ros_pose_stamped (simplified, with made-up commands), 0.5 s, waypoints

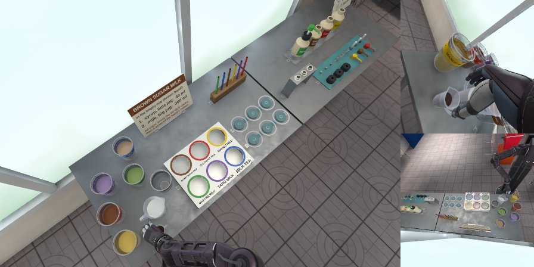R 463 -161 141, 12 -13 -98, 71 70 0, 66, tips 13 0 104, 18 79 105, 4 79 105, -10 80 102, -24 80 90. Base. Camera 418 -322 1186, 34 -18 -93, -42 -91 2
pose: {position: {x: 0.4633, y: -0.1613, z: 0.1407}, orientation: {x: 0.385, y: 0.919, z: -0.035, w: 0.081}}
gripper: {position: 0.0663}
thumb: {thumb_x: 0.0127, thumb_y: -0.0001, thumb_z: 0.1045}
index: {index_x: 0.0179, index_y: 0.0788, index_z: 0.1054}
middle: {middle_x: 0.0037, middle_y: 0.0788, middle_z: 0.1054}
ring: {ring_x: -0.0100, ring_y: 0.0796, ring_z: 0.1018}
little: {little_x: -0.0238, little_y: 0.0804, little_z: 0.0897}
base: {forward: 0.0000, left: 0.0000, turn_left: 0.000}

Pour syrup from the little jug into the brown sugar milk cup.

pose: {position: {x: 0.4663, y: -0.1669, z: 0.0960}, orientation: {x: 0.394, y: 0.915, z: -0.035, w: 0.080}}
gripper: {position: 0.0658}
thumb: {thumb_x: 0.0128, thumb_y: -0.0009, thumb_z: 0.1044}
index: {index_x: 0.0178, index_y: 0.0788, index_z: 0.1054}
middle: {middle_x: 0.0037, middle_y: 0.0781, middle_z: 0.1049}
ring: {ring_x: -0.0100, ring_y: 0.0799, ring_z: 0.1020}
little: {little_x: -0.0237, little_y: 0.0804, little_z: 0.0898}
